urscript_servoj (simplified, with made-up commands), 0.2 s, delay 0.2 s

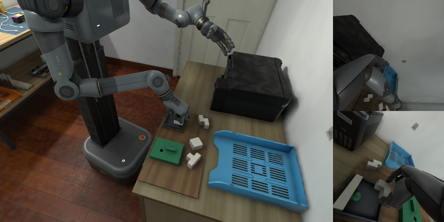R joints 2 12 -41 101 -16 -66 46, 498 -51 72, 2 1 -100, 100 4 2, 24, tips 18 18 124, 26 73 126, 6 44 75, -13 41 66. L joints -12 56 -11 133 31 -27 127, 544 199 355, 45 -89 -10, -80 -45 41, 96, tips 17 13 122, 29 -106 123, 6 -107 125, -18 -107 121. Torso joints 734. Base. Camera 711 -608 718, -32 63 -71, 87 48 4
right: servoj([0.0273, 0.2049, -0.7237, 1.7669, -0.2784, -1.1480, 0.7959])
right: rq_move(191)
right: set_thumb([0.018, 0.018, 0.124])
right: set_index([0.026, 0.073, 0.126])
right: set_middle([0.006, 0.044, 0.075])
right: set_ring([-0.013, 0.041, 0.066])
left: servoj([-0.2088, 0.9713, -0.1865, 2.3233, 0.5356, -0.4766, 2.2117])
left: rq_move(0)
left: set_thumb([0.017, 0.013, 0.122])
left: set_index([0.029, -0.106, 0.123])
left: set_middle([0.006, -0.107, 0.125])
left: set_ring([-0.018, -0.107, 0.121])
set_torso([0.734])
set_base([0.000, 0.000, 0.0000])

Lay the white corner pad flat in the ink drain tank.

right: servoj([0.0234, 0.2021, -0.7264, 1.7171, -0.2911, -1.0997, 0.8142])
right: rq_move(231)
right: set_thumb([0.019, 0.023, 0.124])
right: set_index([0.026, 0.069, 0.126])
set_base([0.000, 0.000, 0.0002])
